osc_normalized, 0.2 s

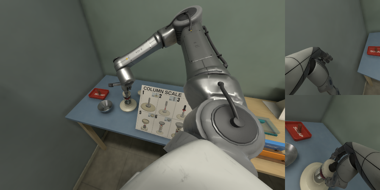R 584 -285 139, 0 1 -100, 86 -51 0, 51, tips 13 16 134, 26 83 136, 7 84 135, -11 44 69. L 643 206 473, 0 0 -100, -100 0 0, 104, tips 9 10 133, 25 -112 135, 6 -113 135, -11 -113 131. Base. Head -39 44. Camera 120 -52 612, 55 -46 -70, -64 -77 0

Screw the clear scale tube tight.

[0.007, -0.003, 0.003, 0.000, -0.014, -0.611, 0.30, 0.000, 0.000, 0.000, 0.000, 0.000, 0.000, 0.000, 0.000, 0.000, 0.000, 0.000, -0.016, 0.000, 0.000, 0.000, 0.000, 0.000, 0.000, -1.00, 0.000, 0.000, 0.000, 0.000, 0.000, 0.000, 0.000, 0.000, 0.000, 0.000, 0.000, 0.000, 0.000, 0.000, 0.000, 0.000, 0.000]
